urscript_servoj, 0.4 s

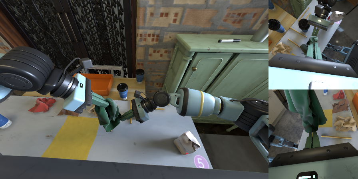R joints 92 30 -91 108 115 -36 -52, 372 71 215, -24 83 -50, 96 28 0, 2. L joints 129 62 -94 140 99 -57 13, 356 126 356, 22 -53 -82, -92 -39 0, 3. Torso joints 460. Base. Head 3 45. Camera 161 4 629, 71 4 -71, 5 -100 0
servoj([1.6042, 0.5316, -1.5907, 1.8797, 2.0116, -0.6369, -0.9096]) # right
rq_move(251) # right
servoj([2.2585, 1.0778, -1.6321, 2.4397, 1.7333, -1.0010, 0.2235]) # left
rq_move(248) # left
set_torso([0.460])
set_base([0.000, 0.000, 0.0000])
set_head([0.0536, 0.7863])

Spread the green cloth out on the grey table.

servoj([1.6025, 0.5331, -1.5874, 1.8807, 2.0152, -0.6409, -0.9122]) # right
rq_move(243) # right
servoj([2.2596, 1.0764, -1.6317, 2.4405, 1.7324, -1.0016, 0.2269]) # left
rq_move(255) # left
